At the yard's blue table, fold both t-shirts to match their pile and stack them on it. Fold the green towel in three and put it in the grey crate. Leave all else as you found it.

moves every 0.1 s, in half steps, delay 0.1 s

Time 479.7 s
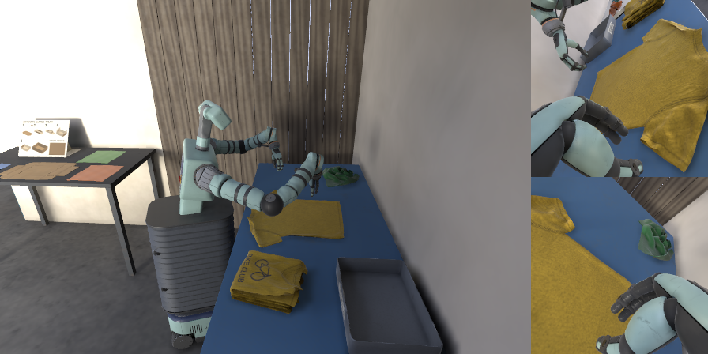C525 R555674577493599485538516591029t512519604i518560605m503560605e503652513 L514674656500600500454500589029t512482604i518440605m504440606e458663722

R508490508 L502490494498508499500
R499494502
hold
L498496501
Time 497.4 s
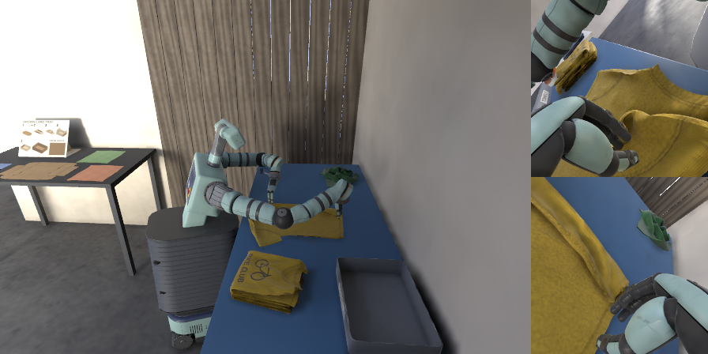C525 R585697564504600494523505597027t513520604i518559605m504559605e514671519 L504698604500600500515500599011t513472604i518448605m503448605e491674693

L498532499
L497526489
L494516484
L493506479
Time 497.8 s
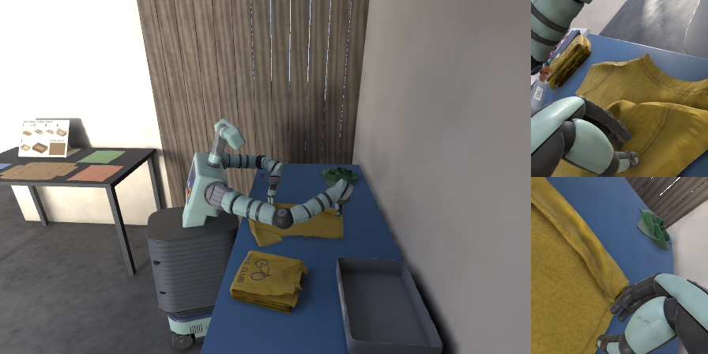C525 R585697563504600494523505597027t513520604i518559605m504559605e514671519 L504706604500600501515499599013t513474605i518447605m503447606e490679694

L493500473
L492498467
L493498463
L492498461
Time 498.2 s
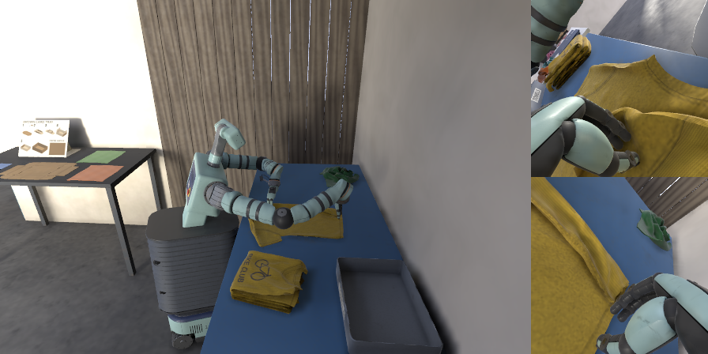C525 R585697563504600494523505597027t513520604i518559605m504559605e514671519 L503707598500600501515499599013t513474605i518447605m503447606e492680689

L491498458
L491496458
L490496460e505508460
L492498462
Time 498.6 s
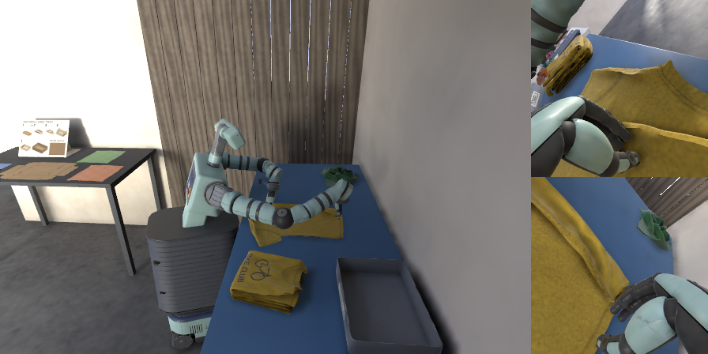C525 R585697563504600494523505597027t513520604i518559605m504559605e514671519 L502707589499600501515499599013t513474605i518447605m503447606e494679681

L492498462498500499500
L491498464
L492498467
L491498464
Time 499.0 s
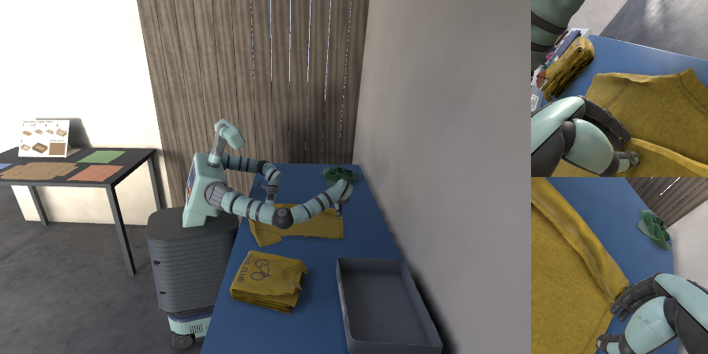C525 R585697563504600494523505597027t513520604i518559605m504559605e514671519 L500707580499600500516500599013t513474605i518447605m503447606e494679673

L491498464
L492498462
L493494459501500498500
L496480455504500499500
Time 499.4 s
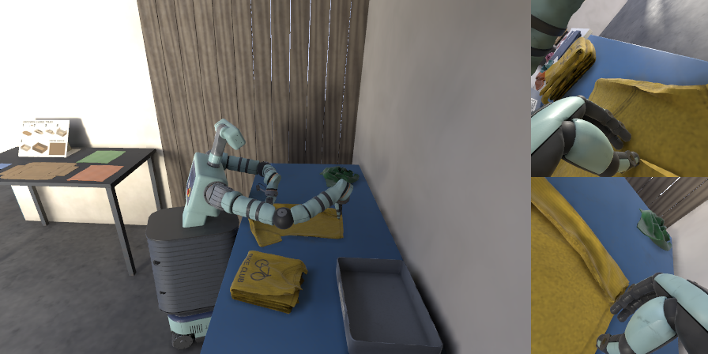C525 R585697563504600494523505597027t513520604i518559605m504559605e514671519 L499707571500600501516499599014t513474605i518447605m503447606e494679665

L498466456506500500500
L500464463505500497500
L499472475503500497500
L497482487
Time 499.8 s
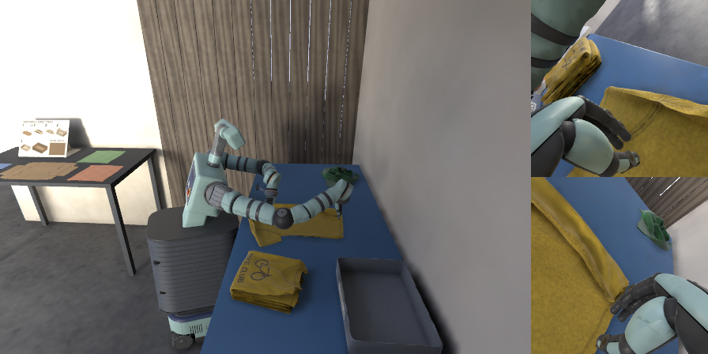C525 R585697563504600494523505597027t513520604i518559605m504559605e514671519 L499702562501600505516495599014t513474605i518447605m503447606e494672654

L499492498500500500500
hold
hold
hold
Re502486501
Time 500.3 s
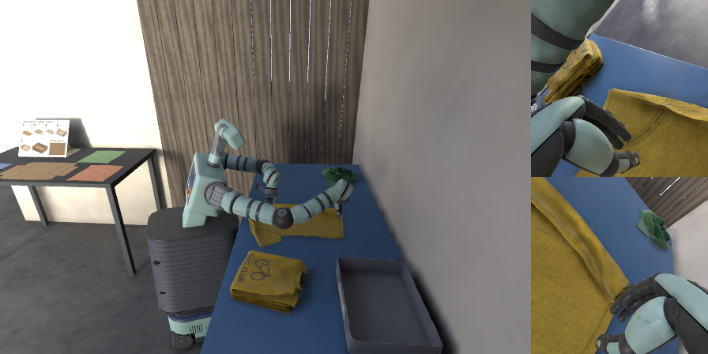C525 R585697564504600494523505597027t513520604i518559605m504559605e514671519 L499700561501600506516494599014t513474605i518447605m503447606e494670652

Re499470496
Re499464496
Re499464498
Re500466500
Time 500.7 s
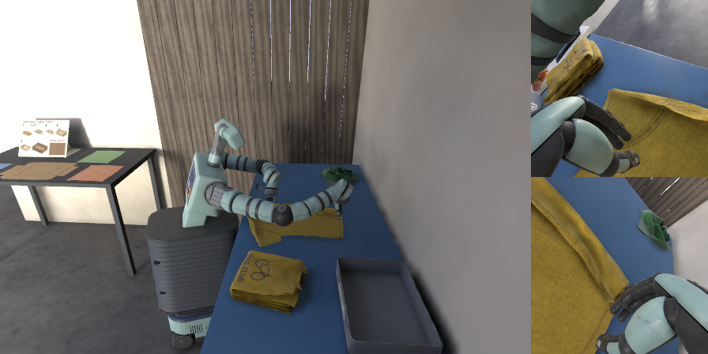C525 R585697563504600494523505597027t513520604i518559605m504559605e513665517 L499700561501600505516495599014t513474605i518447605m503447606e494670652

Re499468502
hold
hold
hold
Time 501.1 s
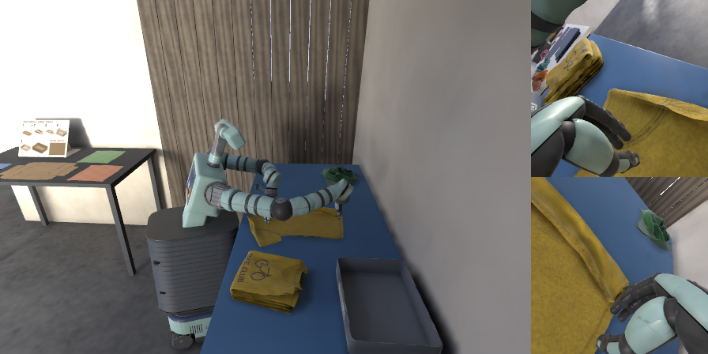C525 R585697564504600494523505597027t513520604i518559605m504559605e512659516 L499700561501600505516495599014t513474605i518447605m503447606e494670652

B500499499
B497491490
B492479475
B488471466
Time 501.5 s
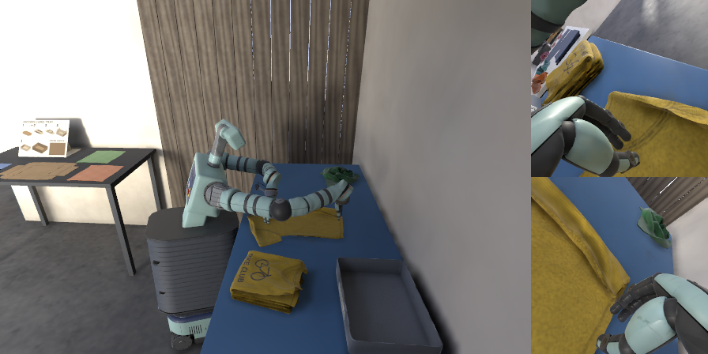C525 R584697561504600493525506597026t513520604i518559605m504559605e511659513 L499700560501600505517495598014t513474605i518447605m503447606e494670649

B489473468
B494484481
hold
hold
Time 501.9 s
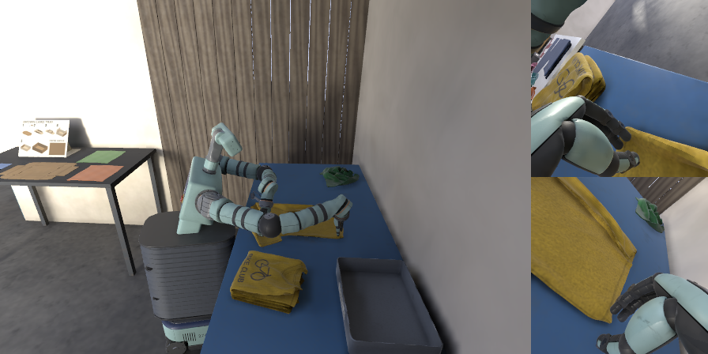C525 R577698530503600495533504594026t513520604i518559605m504559605e501659493 L492701537501600507526493596014t513474605i518447605m503447606e496670630

hold
hold
hold
hold
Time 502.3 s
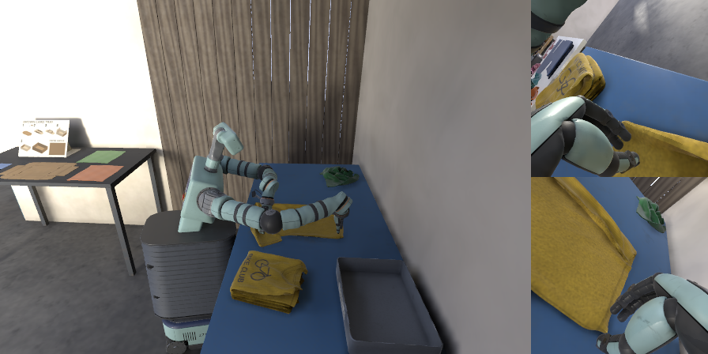C525 R578697533503600494533505594026t513520604i518559605m504559605e502659493 L493700540501600505525495597014t513474605i518447605m503447606e496670630

hold
hold
hold
R498498506502498499500t500499500i500501500m499501500 L501498496498498499500
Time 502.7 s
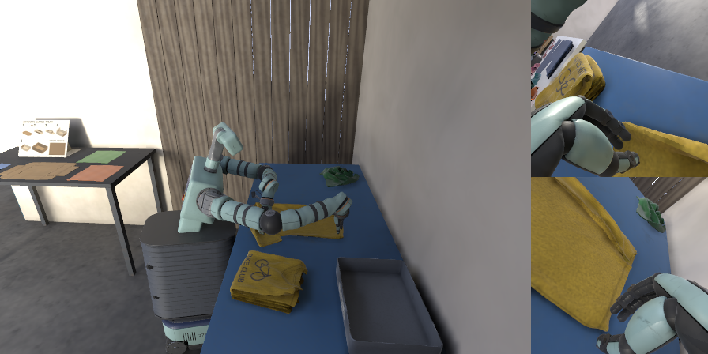C525 R578697534503600494533505594026t513520604i518559605m504559605e501659493 L493700540501600505525495597014t513474605i518447605m503447606e496670630

R501502511504496499500t500498500i500502500 L506498493496496501500t500506500i500494500m500494500
R505506518505496497500m500502500 L513498491494494500500t500508500i500492500m500492500
R506506522507494498500m500501500 L518498488492492500500
R508506523507494498500 L516498488491490502500
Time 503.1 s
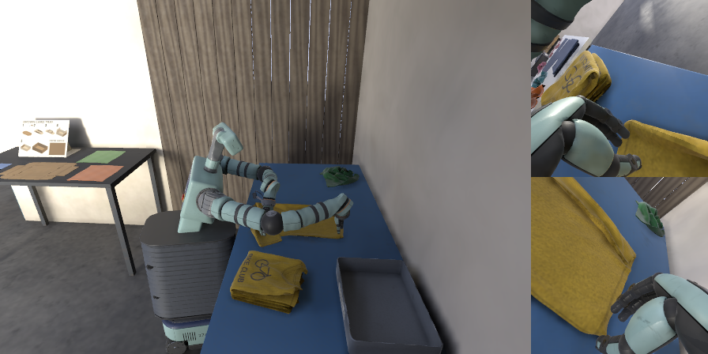C525 R579699536504600497530501595029t513518604i518560605m503560605e503660495 L495701537501600502522498598024t513479605i518442605m503442606e496671630

R506506524507494498500 L516498488491490502500
R504504518507496498500 L513498491494494500500
R503502513505496497500 L506498493496496499500t500501500
hold
